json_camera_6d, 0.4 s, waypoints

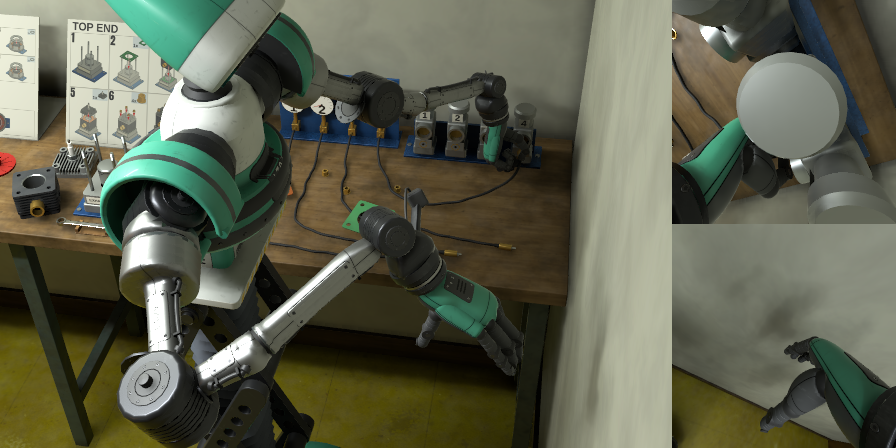R 173 161 1289, 4 76 64, 97 13 -21, 96, tips 15 -12 123, 21 106 124, 4 106 125, -13 107 122, -28 104 102. L 425 -138 2213, 82 51 28, 58 -67 -47, 0, tips 17 -39 106, 19 -56 107, 7 -44 67, -10 -41 59, -22 -41 53. Base. Camera 1382, -4 -76 -64
{"right": {"position": [0.173, 0.161, 1.289], "rotation": [0.242, -0.632, 0.736, 0.970, 0.129, -0.208], "gripper": 0.096, "thumb": [0.015, -0.012, 0.123], "index": [0.021, 0.106, 0.124], "middle": [0.004, 0.106, 0.125], "ring": [-0.013, 0.107, 0.122], "little": [-0.028, 0.104, 0.102]}, "left": {"position": [0.425, -0.138, 2.213], "rotation": [0.054, -0.547, 0.835, 0.576, -0.666, -0.474], "gripper": 0.000, "thumb": [0.017, -0.039, 0.106], "index": [0.019, -0.056, 0.107], "middle": [0.007, -0.044, 0.067], "ring": [-0.010, -0.041, 0.059], "little": [-0.022, -0.041, 0.053]}, "base": [0.000, 0.000, 0.000]}

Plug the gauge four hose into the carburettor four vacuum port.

{"right": {"position": [0.173, 0.162, 1.289], "rotation": [0.241, -0.633, 0.736, 0.970, 0.129, -0.208], "gripper": 0.096, "thumb": [0.015, -0.012, 0.123], "index": [0.021, 0.106, 0.124], "middle": [0.004, 0.106, 0.125], "ring": [-0.013, 0.107, 0.122], "little": [-0.028, 0.104, 0.102]}, "left": {"position": [0.414, -0.134, 2.202], "rotation": [0.055, -0.550, 0.834, 0.578, -0.663, -0.475], "gripper": 0.012, "thumb": [0.018, -0.028, 0.107], "index": [0.018, -0.066, 0.107], "middle": [0.006, -0.044, 0.074], "ring": [-0.010, -0.040, 0.066], "little": [-0.021, -0.039, 0.059]}, "base": [0.000, 0.000, -0.001]}
